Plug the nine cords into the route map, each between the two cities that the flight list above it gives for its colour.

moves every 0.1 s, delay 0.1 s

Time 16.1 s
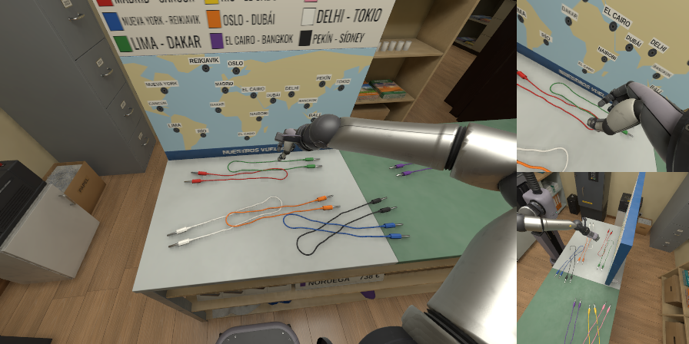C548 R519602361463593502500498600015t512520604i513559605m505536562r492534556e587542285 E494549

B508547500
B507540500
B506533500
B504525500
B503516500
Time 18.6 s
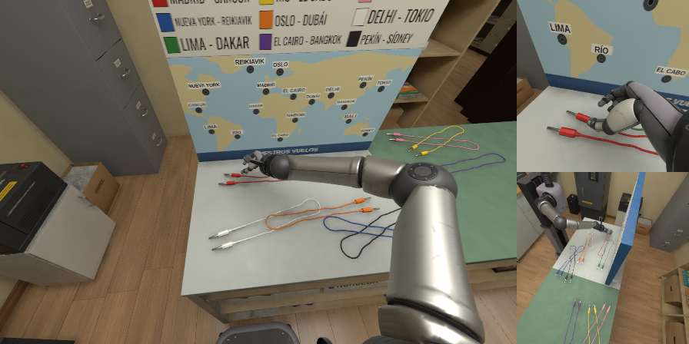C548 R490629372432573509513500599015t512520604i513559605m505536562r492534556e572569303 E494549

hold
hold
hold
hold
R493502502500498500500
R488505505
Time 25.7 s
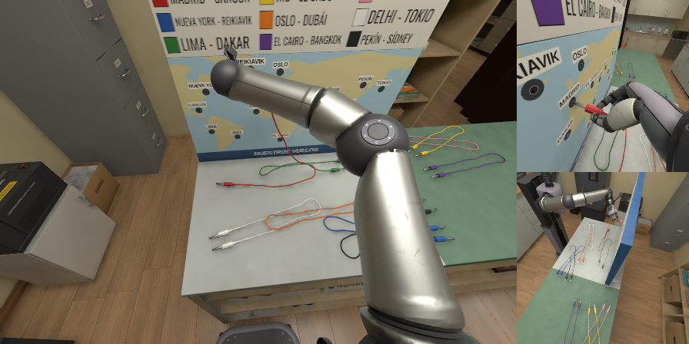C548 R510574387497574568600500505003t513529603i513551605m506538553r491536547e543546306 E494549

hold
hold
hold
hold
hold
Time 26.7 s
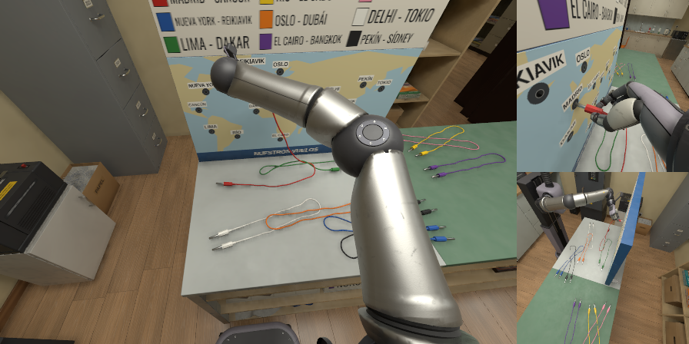C548 R510573389497574568600500505002t513530603i515551605m506538553r491536547e541546306 E494549

R498499505t504523490
R498500507
R498500507
hold
R499500505
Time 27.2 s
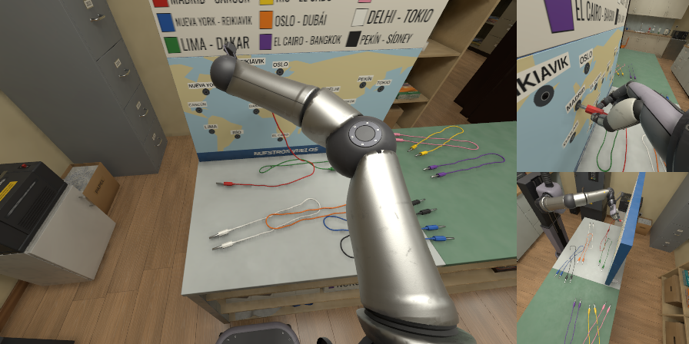C548 R510573391497574568600500505002t512530603i513551604m506538553r491536547e539547307 E494549

hold
hold
hold
hold
R499500501t505525488i505475487
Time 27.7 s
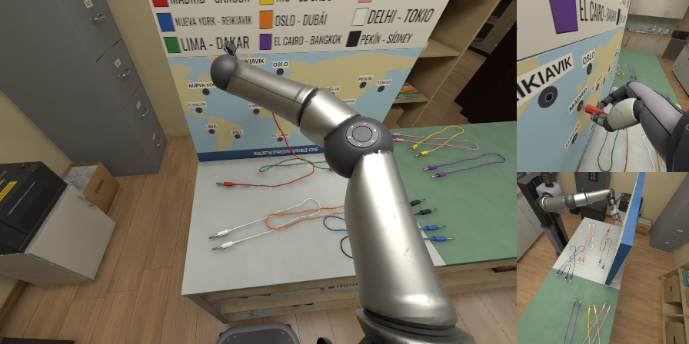C548 R510573391497574568600500505002t512530603i513551604m506538553r491536547e538547306 E494549

R499500502t506527487i506474486
Ri506473486
R499501502
R498502505
R497502508
R496502511
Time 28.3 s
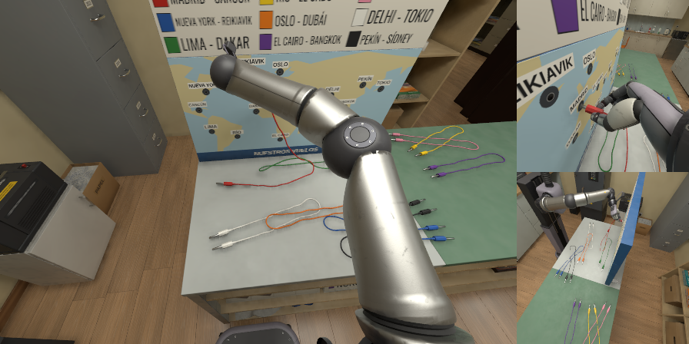C548 R509573392497573568600500505002t512530603i513551604m506538553r491536547e538548307 E494549

R496503514
R495504517
R494505518
R494505516
hold
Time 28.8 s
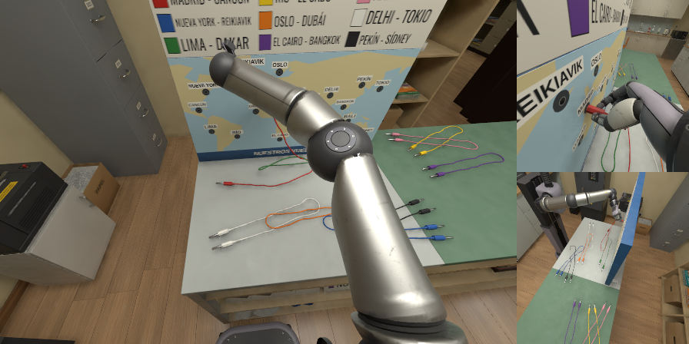C548 R508573396497573568600500504001t511531603i513551605m506538553r491536547e532550307 E494549

Rt506526487
hold
hold
hold
hold
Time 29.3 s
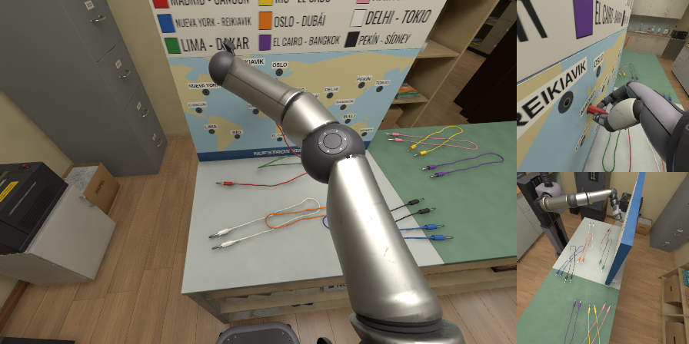C548 R508572397497573568600500504001t509532603i513552605m506538553r491536547e530550308 E494549

hold
hold
hold
hold
hold
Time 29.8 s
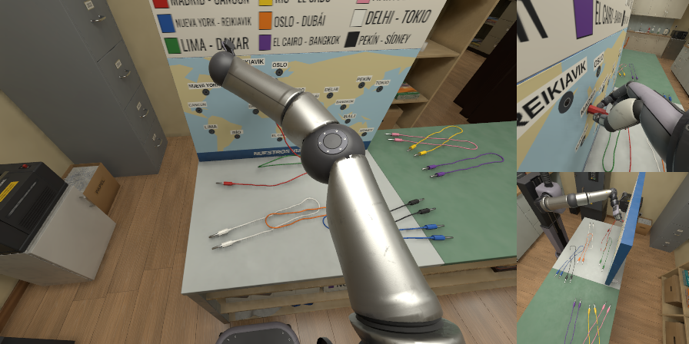C548 R508572397497573568600500504001t509532603i513552605m506538553r491536547e530550308 E494549

hold
R497503503
R498502500
R499501497
R500500496t505520491i504478490
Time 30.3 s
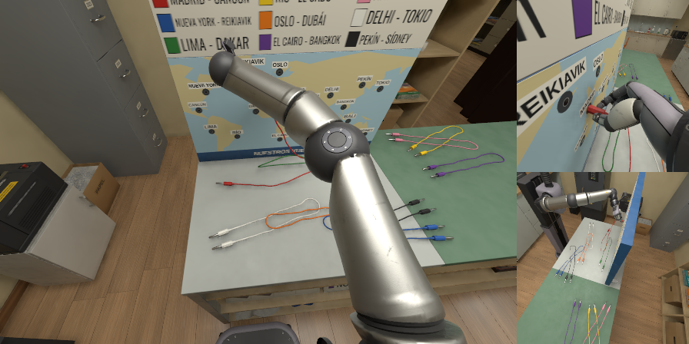C548 R508572396497573568600500504001t510531603i513552605m506538553r491536547e531550307 E494549

R500499496t501507498i501492498
Rt499500500i500501500
Rt499498500i499502500
Rt499498500i500503500
R499499498t499497500i500503500
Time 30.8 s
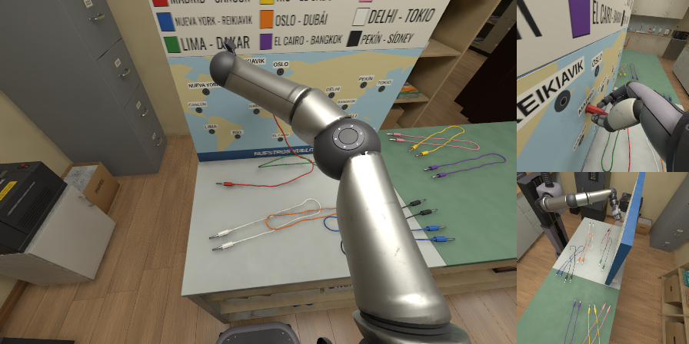C548 R509572394497573568600500505004t510529603i513554605m506538553r491536547e535548306 E494549

hold
Rt500496500m500499502r500499502
Rt502496501m500499505r500499504
Rt502496501m500499506r500499504
Rt502497501m500499506r500499505
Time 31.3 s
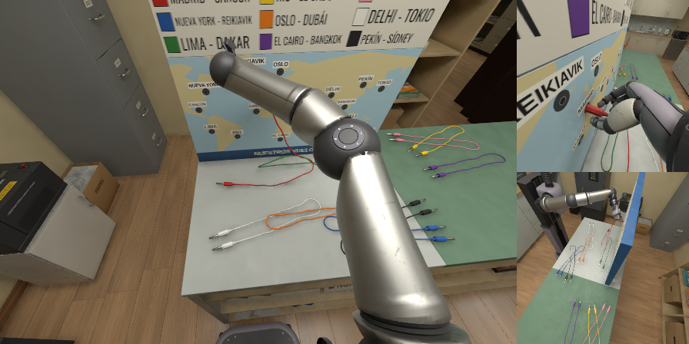C548 R509572394497574568600500505010t510524604i513557605m506537556r492535550e535548306 E494549

Rm500500504r500499504
Rt501499500r500499503
Rm500500502r500500502
hold
R500499498t500498500i499502500m500500501
R500495494
R500491489
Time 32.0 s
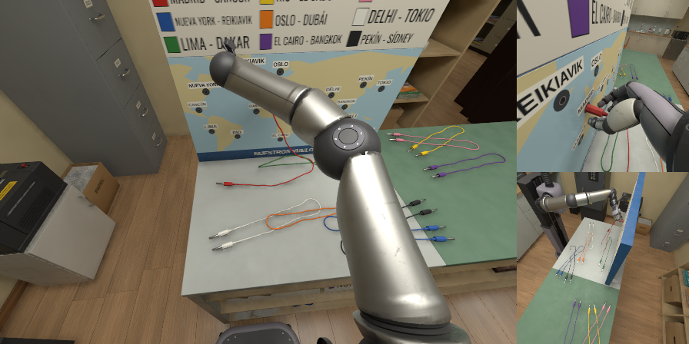C548 R509572394497574568600500505013t512522604i513557605m506536562r492534555e535548306 E494549

R500484479
R498481470500498500500e524484495
R490488460500488499500e539484493
R480501454500476499500e549488492
R471518454500466499500e551496493
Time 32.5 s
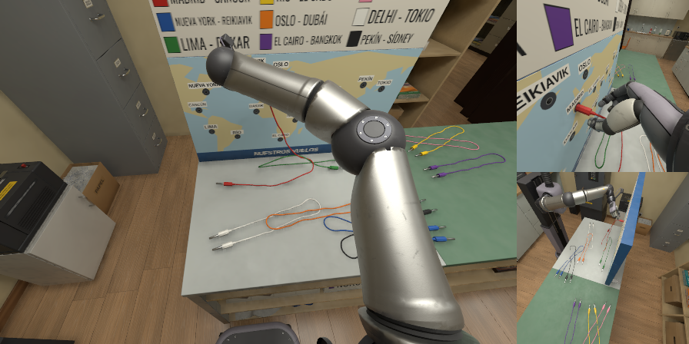C548 R509568388496573568600500506015t512520604i512559605m506536562r492534555e542543304 E494549

R466533458500461500500e546505495
R465546465500459500500e541515498
R467556470500459500500e537522500
R472562476499459500500e536527500
R477565479499459501500e535531499
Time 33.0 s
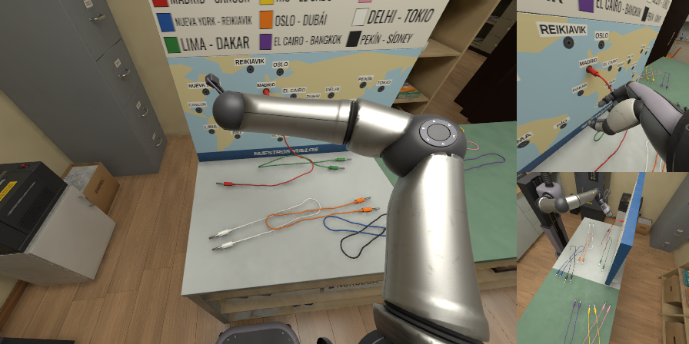C548 R495580371464573558584498554015t512520604i512559605m506536562r492534555e559545303 E494549

R483567482499458501500e535534497
R487569485499458501500e533537496
R491571488500459501500
R492572490500461501500
R493567493500466501500
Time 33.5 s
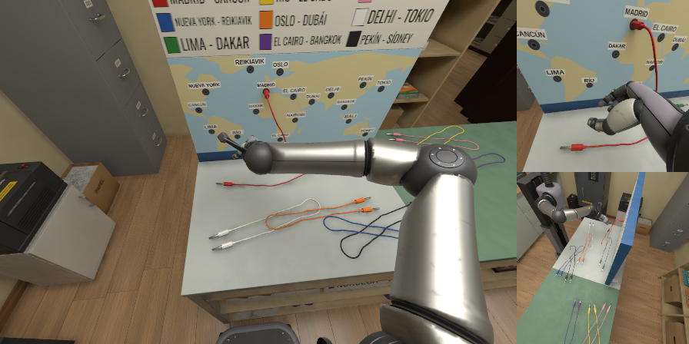C548 R487607364439573529543499590015t512520604i512559605m506536562r492534555e572558302 E494549

R494559495500472500500
R495548497500481500500
R495536498
R496522499
hold
